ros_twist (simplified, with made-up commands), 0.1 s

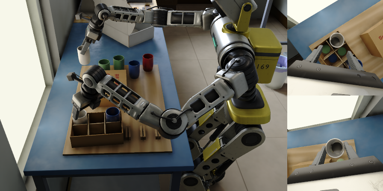R 691 -180 167, 49 9 -86, 17 -99 0, 56. L 596 236 135, 30 -25 -92, -63 -78 0, 78. Base. Camera 335 1071 860, 4 -79 -61, -100 -6 1

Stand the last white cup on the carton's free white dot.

right_twist: {linear: {x: -0.087, y: 0.167, z: 0.062}, angular: {x: 0.00, y: 0.01, z: 0.34}}
right_gripper: {position: 0.051}
left_twist: {linear: {x: -0.168, y: 0.156, z: 0.051}, angular: {x: -0.03, y: -0.05, z: -0.23}}
left_gripper: {position: 0.078}
cmd_vel: {linear: {x: 0.000, y: 0.000}, angular: {z: 0.00}}
